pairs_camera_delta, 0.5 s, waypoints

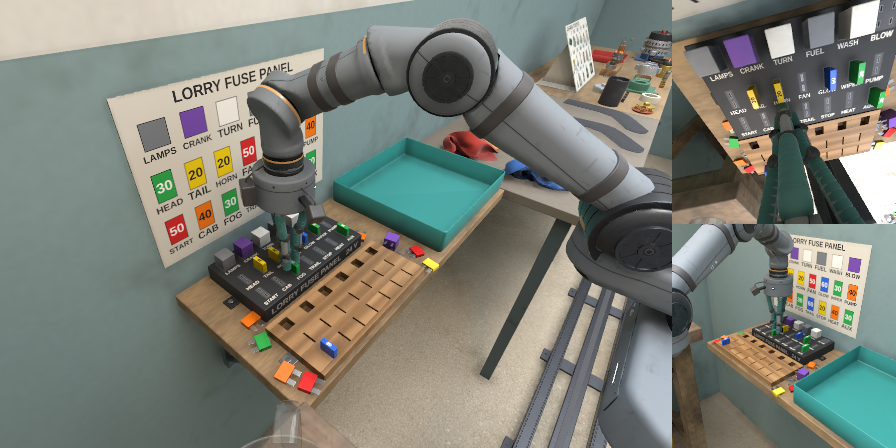R -90 67 705, -4 80 60, 17 -59 79, 11. Base. Camera 542, 3 -79 -61

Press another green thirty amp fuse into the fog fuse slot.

position x=+0 y=-2 z=-1 rotation rx=-0.1 ry=+0.1 rz=-0.2 grip=-4 | base forward=+0 left=+0 turn_left=+0.0
